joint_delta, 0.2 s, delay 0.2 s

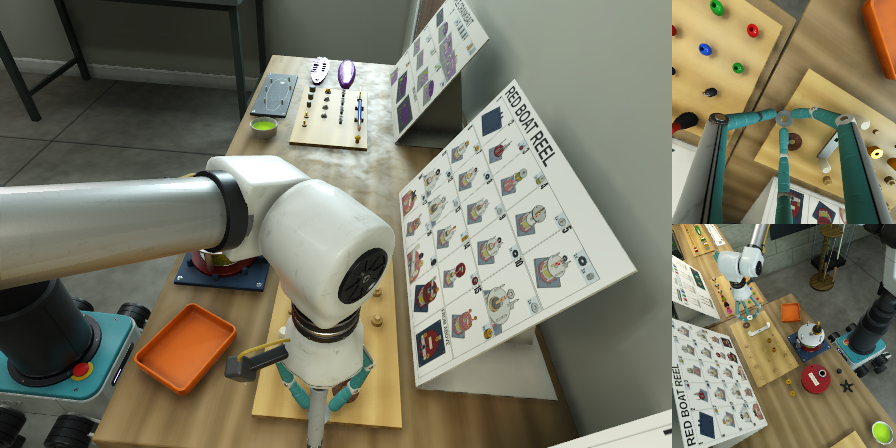R joints 117 41 -124 95 104 -69 -44, 655 -259 20, 0 0 -100, -1 100 0, 27, tips 0 -20 200, 17 10 199, -18 10 199. Torso joints 259. Base. Camera 662 -470 530, -2 73 -68, 99 8 6

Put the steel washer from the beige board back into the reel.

R501499496499501503499491t500505500i496498500m505498500 B500500500
